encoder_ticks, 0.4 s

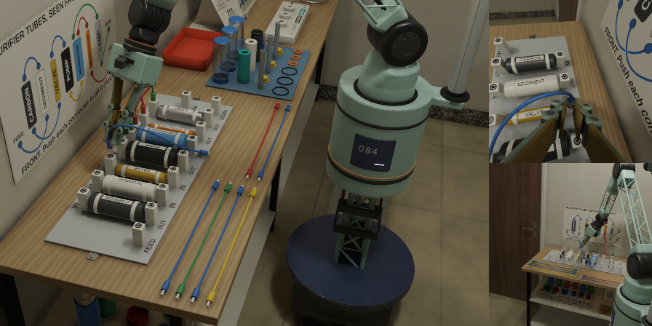R joints 64 39 112 71 21 -112, 496 -692 124, 46 -16 -87, -31 -95 1, 13. Torso joints 155. Base. Camera 1765 -29 1075, -79 -18 -59, -26 96 5
2777,2492,3324,2857,2292,774,13,155,0,0,2048

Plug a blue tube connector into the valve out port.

2777,2494,3325,2872,2290,760,0,155,0,0,2048
